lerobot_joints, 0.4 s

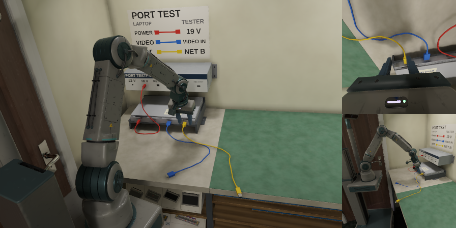R joints -16 31 -22 105 27 32 -30, 617 2 107, 28 4 -96, -12 99 1, 41. Torso joints 535. Camera -370 -529 781, 74 45 -49, 47 -88 -9
{"j1.pos": -16.2, "j2.pos": 30.9, "j3.pos": -22.3, "j4.pos": 105.2, "j5.pos": 27.3, "j6.pos": 32.2, "j7.pos": -29.8, "grip.pos": 37, "t1.pos": 535.4}

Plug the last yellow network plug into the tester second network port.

{"j1.pos": -23.6, "j2.pos": 28.8, "j3.pos": -35.1, "j4.pos": 113.5, "j5.pos": 27.0, "j6.pos": 27.6, "j7.pos": -7.3, "grip.pos": 37, "t1.pos": 535.4}
